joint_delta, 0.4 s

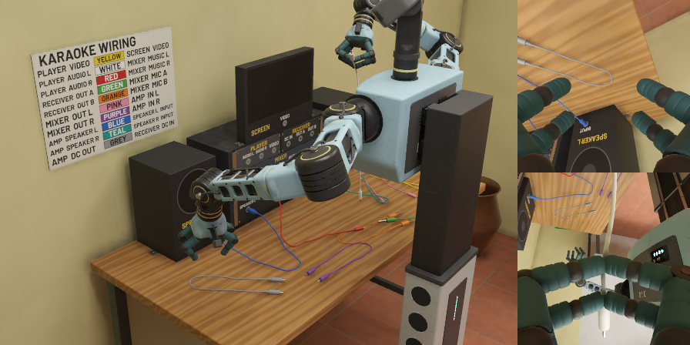R joints 101 71 -65 118 144 -93 -136, 310 -158 524, -22 61 -77, -94 -33 0, 0, tips 19 -5 109, 19 6 110, -19 6 106, -19 -7 106. L joints 84 122 -106 119 94 -56 -127, 291 485 191, 27 -16 -95, 51 86 0, 57, tips 19 36 119, 19 -37 119, -19 -37 119, -19 36 119. Torso joints 814. Base. Camera -702 1392 1015, 61 -68 -41, -75 -67 -1

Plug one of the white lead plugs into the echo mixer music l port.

Rt500513488i500481481m500487488r500513488 L500500500500500500500501t500500500i500500500m500499501r500500500 B500510500
